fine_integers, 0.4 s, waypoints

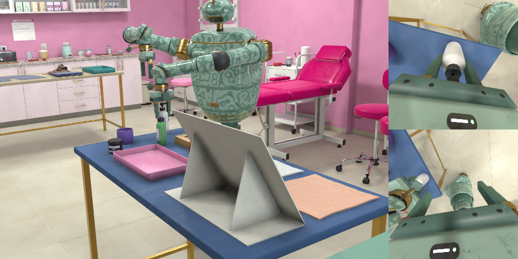R 415 -237 266, 0 0 -100, -51 -86 0, 110. L 497 -76 88, 1 1 -100, -93 38 0, 51. Base. Camera 2075 1253 527, -79 -57 -24, -58 81 -3
41484,-23733,26610,-30303,8231,-11,11000,49708,-7566,8798,-17446,25953,74,5117,0,0,0

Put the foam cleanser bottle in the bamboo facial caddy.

41473,-23740,26620,-30348,8095,-12,11000,49395,-6914,12801,-17518,25940,128,4151,1,0,0
